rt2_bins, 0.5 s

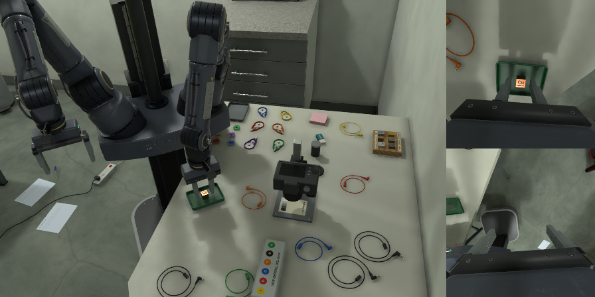R 329 -301 250, 0 0 -100, 0 -100 0, 110. L 371 46 30, -1 0 -100, 3 -100 0, 39. Base. Camera 1238 -120 923, -74 21 -64, 33 94 -8

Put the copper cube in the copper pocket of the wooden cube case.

0 128 128 128 128 128 128 0 128 128 128 128 128 128 255 128 128 128
